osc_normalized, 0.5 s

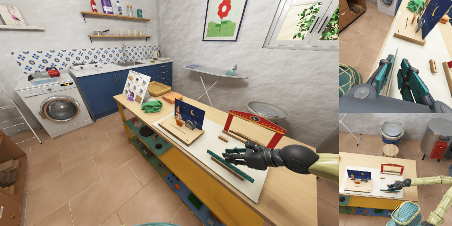R 573 34 103, 12 73 -67, 99 -17 0, 22. Base. Camera 121 53 574, 67 50 -54, 60 -80 0

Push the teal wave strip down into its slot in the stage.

[-0.004, -0.004, -0.029, 0.000, 0.000, 0.000, 0.61, 0.000, 0.000, 0.000]
